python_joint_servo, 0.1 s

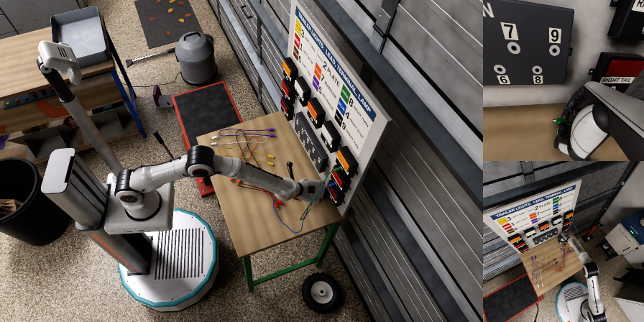R joints 1 56 77 -99 -21 133, 856 103 -2, 7 47 -88, 99 -14 0, 0, tips 25 50 154, 27 79 156, 9 62 97, -14 57 87, -30 57 78. Torso joints 578. Base. Camera 557 -707 1564, -2 53 -85, 100 -5 -5
arm.servo_j([0.025, 0.984, 1.339, -1.722, -0.366, 2.324])
arm.gripper.move(0.000)
arm.move_thumb(0.025, 0.050, 0.154)
arm.move_index(0.027, 0.079, 0.156)
arm.move_middle(0.009, 0.062, 0.097)
arm.move_ring(-0.014, 0.057, 0.087)
arm.move_little(-0.030, 0.057, 0.078)
torso.move(0.578)
base.move(0.000, 0.000, 0.000)

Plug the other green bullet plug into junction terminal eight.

arm.servo_j([0.025, 0.987, 1.338, -1.717, -0.366, 2.318])
arm.move_thumb(0.027, 0.070, 0.144)
arm.move_index(0.030, 0.060, 0.144)
arm.move_middle(0.009, 0.062, 0.094)
arm.move_ring(-0.014, 0.058, 0.084)
arm.move_little(-0.030, 0.058, 0.076)
